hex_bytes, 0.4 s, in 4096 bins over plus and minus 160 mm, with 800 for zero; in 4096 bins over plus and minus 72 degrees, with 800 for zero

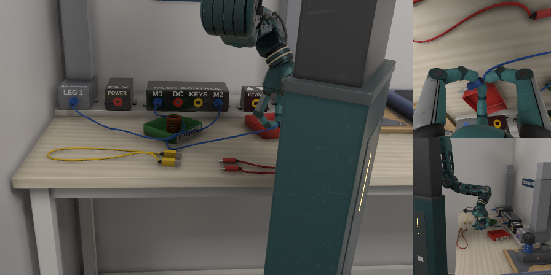R 184 357 943, 1 100 0, -80 0 60, 14, tips 0 -16 136, 12 7 135, -14 8 136. Base. Camera 1189, 2 38 93, 100 -4 0

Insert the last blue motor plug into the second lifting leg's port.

5E781F4EE7F97FE5EBFFF80081E7F07E27EE7E78247EE7E2800800800
